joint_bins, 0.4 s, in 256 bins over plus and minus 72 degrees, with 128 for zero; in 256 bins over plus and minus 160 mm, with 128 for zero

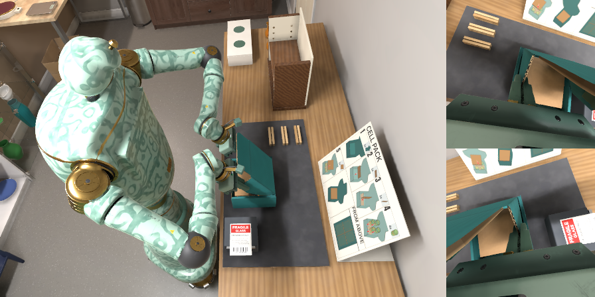R joints 68 28 -95 119 63 -107 129, 426 -78 171, 57 0 -82, -1 -100 -1, 2. L joints 78 27 -106 120 64 -102 137, 422 80 169, 58 1 -82, 3 -100 2, 2. Torso joints 491. Base. Camera 471 -601 1158, -11 57 -81, 99 2 -12

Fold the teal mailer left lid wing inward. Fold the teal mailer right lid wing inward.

121 128 120 131 106 124 134 0 121 127 121 131 109 120 138 0 128 128 128 128
